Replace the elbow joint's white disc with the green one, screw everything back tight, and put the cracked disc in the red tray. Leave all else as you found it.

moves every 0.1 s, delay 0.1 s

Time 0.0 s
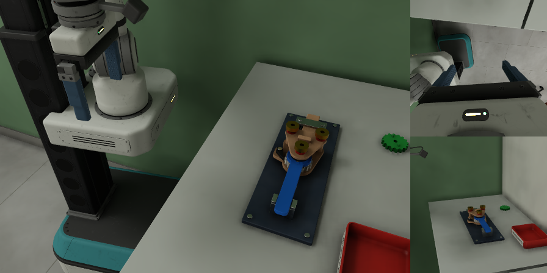C540 R458583376500600500477500403110e441509466

hold
B502500494
B507500480
B513500460
R500500499 B519499439
B522499423
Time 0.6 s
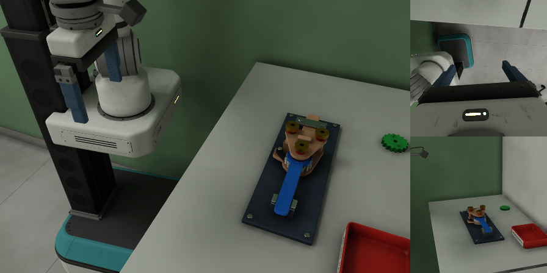C540 R457583373501600500473500404110e443509465

B523499414
R500501500 B521499415
B517499423
B510499442
hold
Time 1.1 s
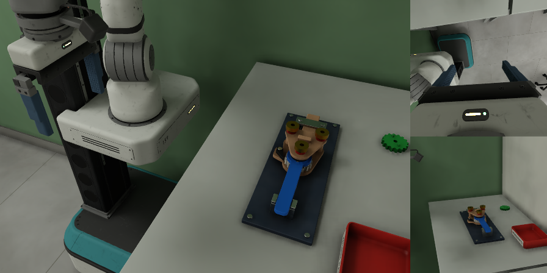C540 R448584366500600500455501411110e452509459

R500499501
hold
R501500500
hold
hold
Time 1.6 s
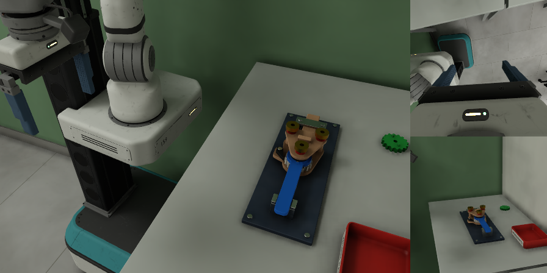C540 R444583366501600500452500413110e453509458

hold
hold
R508500502500508500460 B500500500
R518500506500518500460
R534500512500529501460
R548499516499537500460
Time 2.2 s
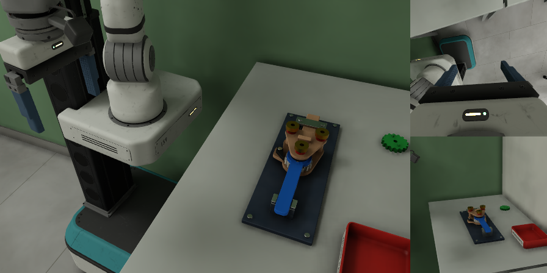C540 R447584367500600500442501418098e453509459

R558500519499541500460
R562500520500542499461
R564500521500542499500
R564500521500542499500
R564499522500543499500
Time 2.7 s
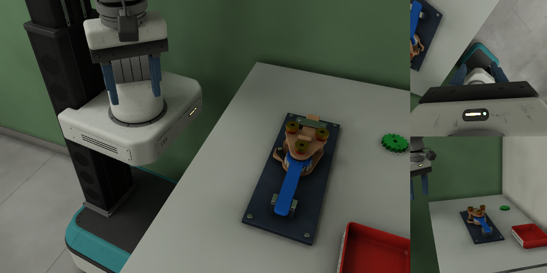C540 R479584377499600500402499481049e450509465

R564500521500543499500
R565500521500542499500
R565500521500542498500
R565500520500542498500
R564500521500543499500
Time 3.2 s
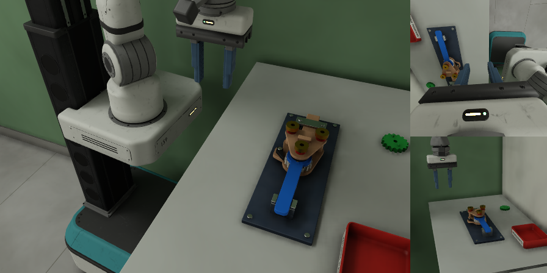C540 R511583388499600500414500551041e453509458

R565500521500543499500
R565499521500543499500
R562500520500542499500
R557502518500541499500
R543506514500534499500
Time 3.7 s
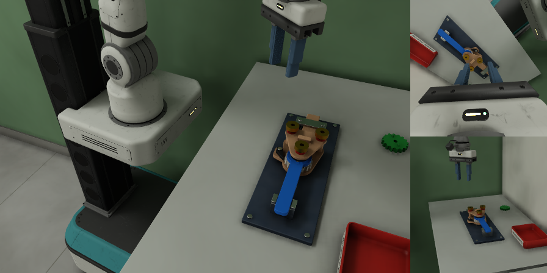C540 R542584398499600500471500596041e468510449

R528509509500525499500
R514507504500514499500
hold
R501500500500501499500
hold
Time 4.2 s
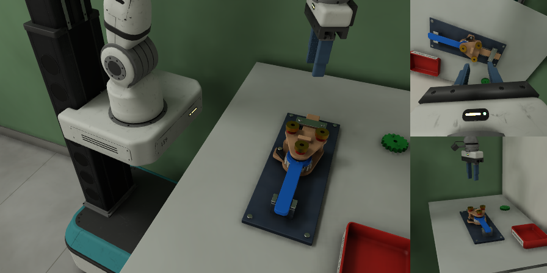C540 R552586401499600500501500600041e473511447

hold
R494500500
R489502501
R486509502
R488519502
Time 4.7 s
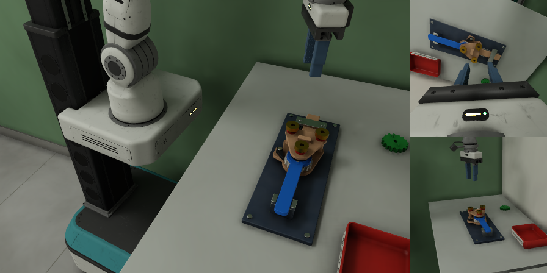C540 R550587402500600500501500600041e470511449

R492531501
R497540500
R500546500
R501547500
R500545500
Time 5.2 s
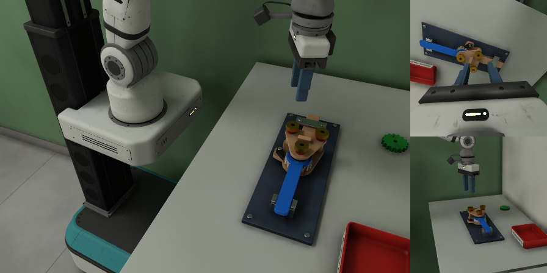C540 R547603402500600500502500600041e472511447

R500543500
R500533500
R500522500
R500510500
hold
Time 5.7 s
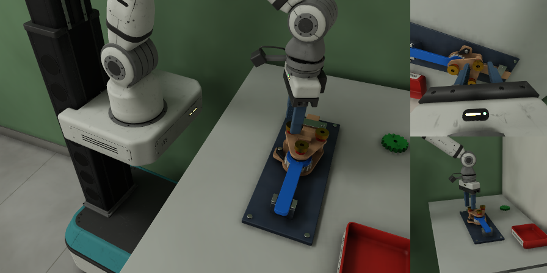C540 R547622402500600500502500600041e479513443

hold
hold
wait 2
R499500499500501500460
hold
hold
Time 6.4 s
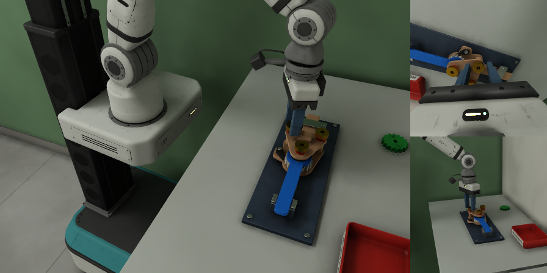C540 R547622402500600500502500600034e479513443

hold
hold
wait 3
R500499500500475500500
R500499500500450500500
R500499500500436500500
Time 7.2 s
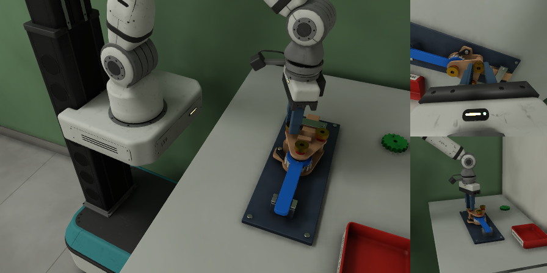C540 R547622402500600500481500598025e479513443

R500499500500436500500
R500499501500436501500
R500499501500435501500
R500499501500435501500
R500499501500435501500
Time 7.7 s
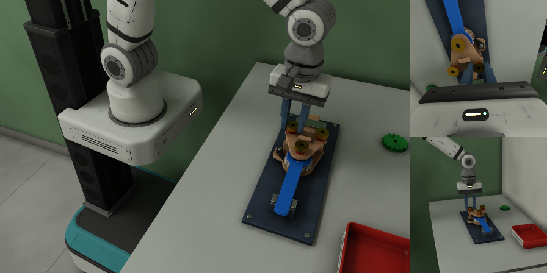C540 R547622401500600500404500526025e479513443

R500499501500436501500
R500499501500436501500
R499499501500436501500
R499499501500435501500
R499499501499435501500
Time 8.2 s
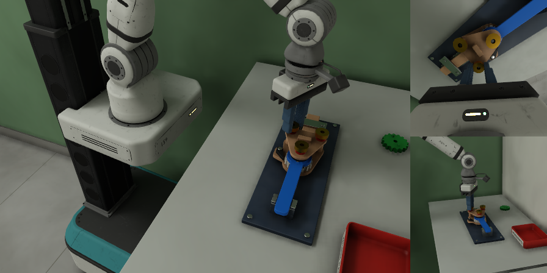C540 R547622402501600500426501433025e479513443

R499499501499435501500
R499499500499436501500
R499499500499436501500
R499499500499435501500
R499499500499435500500
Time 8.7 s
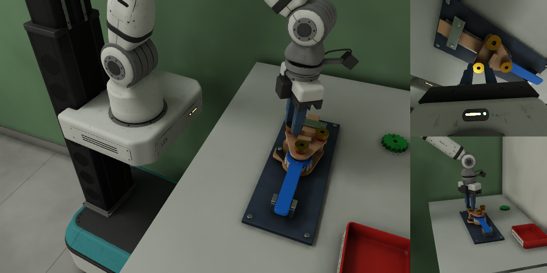C540 R547622402500600501538501407025e479513443

R499499500499435500500
R499499500499436500500
R499499500499436500500
R499499499499435500500
R499499499499435500500
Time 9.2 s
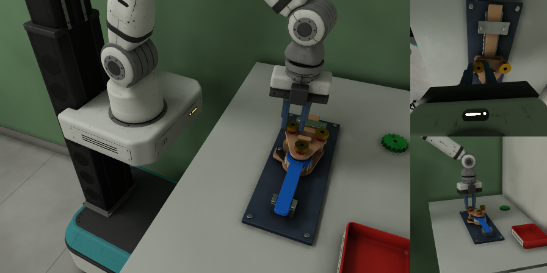C540 R547622402500600501598500483025e479513443

R500499499499438500500
R500499499499449500500
R500499500500462500500
R500499500500479500500
hold
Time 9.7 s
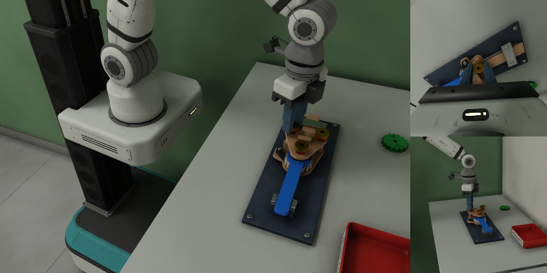C540 R547622402500600501572500570025e479513443

hold
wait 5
R500498500500500500510
R500498500500500500509
hold
hold
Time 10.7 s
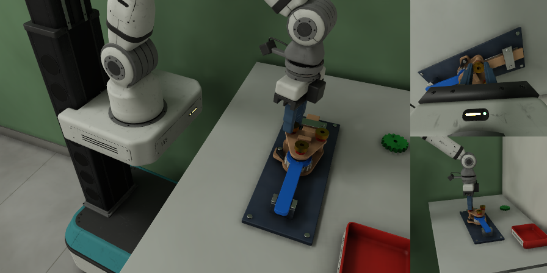C540 R547622402500600501567500575030e479513443

R500500500
hold
R500500500500513500500
R500500500500537500500
R500500500500556500500
